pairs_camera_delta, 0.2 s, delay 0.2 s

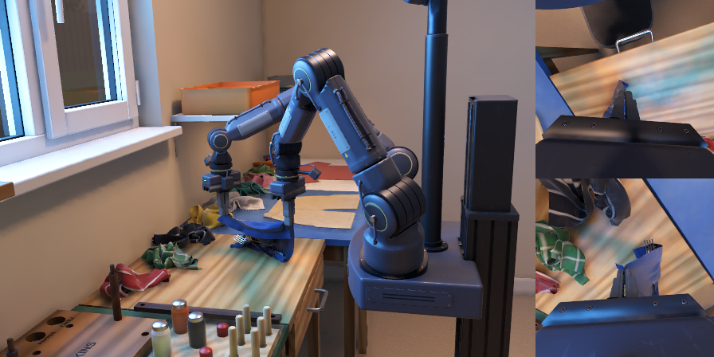R -135 100 1623, 4 97 23, 81 -17 56, 2. L 61 120 1503, 4 97 23, -59 21 -78, 2. Base. Camera 1353, -4 -97 -23

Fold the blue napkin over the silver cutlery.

R: position x=-1 y=-18 z=-10 grip=+3 | L: position x=-2 y=-17 z=-9 rotation rx=-0.1 ry=+0.0 rz=+0.0 grip=-1 | base forward=+0 left=+0 turn_left=+0.0
